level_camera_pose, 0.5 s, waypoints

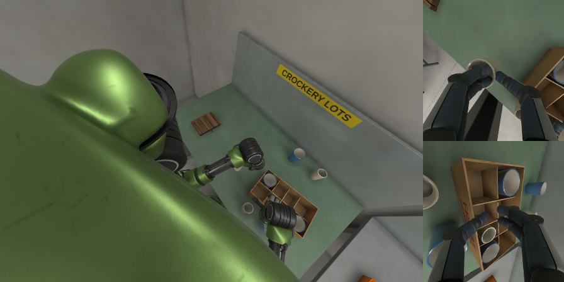R 291 767 74, 40 78 48, 50 -62 60, 14, tips 0 -16 145, 12 15 146, -12 15 147. L 170 715 249, -18 96 23, 90 26 -35, 1, tips 0 10 144, 12 -9 146, -12 -8 146. Base. Camera 921, 0 88 48, 100 0 0
R573692268540578548550438560014t500500500i500500500m500500500 L543679312482596523590526465001t500500500i500500500m500500500 B500500500

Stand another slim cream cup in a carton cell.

R573692265539578548484455588013t500501500 L571678292500595531548527417000t500481490i500517492m500517492
